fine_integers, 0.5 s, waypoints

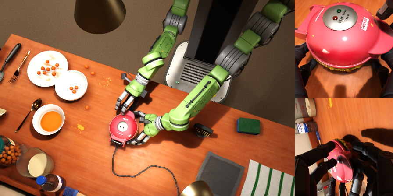R 628 -281 830, 77 -28 -57, -54 20 -82, 28, tips 18 -22 147, 18 22 146, -18 23 146, -18 -22 146. L 687 -212 788, 24 -71 -66, -95 -30 -3, 112, tips 18 64 147, 18 -64 147, -18 -61 147, -18 64 147. Camera 954 -38 1956, -34 -13 -93, -35 94 0
62757,-28089,83036,-13737,19653,-10203,2799,1843,-2188,14664,1842,2211,14631,-1842,2283,14638,-1842,-2208,14633,68650,-21233,78814,20050,-14893,9374,11220,1826,6393,14666,1842,-6427,14681,-1842,-6069,14726,-1842,6408,14668

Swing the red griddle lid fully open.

63015,-28043,84920,-13875,19794,-10049,2772,1843,-2142,14622,1842,2225,14638,-1842,2024,14693,-1842,-2221,14640,68677,-21330,78620,20077,-14914,9403,9704,1840,6338,14696,1842,-6092,14730,-1842,-6103,14730,-1842,6112,14736
